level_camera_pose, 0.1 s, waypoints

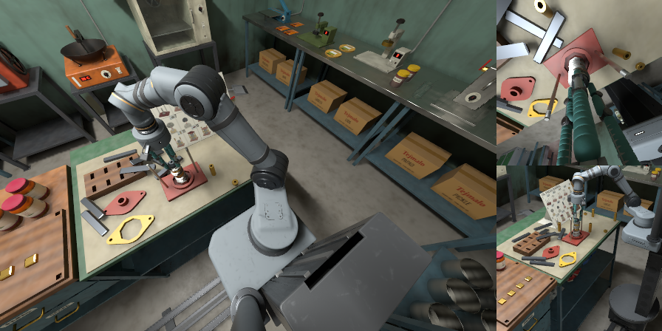R -321 573 395, 0 100 0, 72 0 69, 35. Base. Camera 746, 0 83 55, 100 0 0
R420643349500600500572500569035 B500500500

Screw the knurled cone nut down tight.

R420643349500600499598500519026
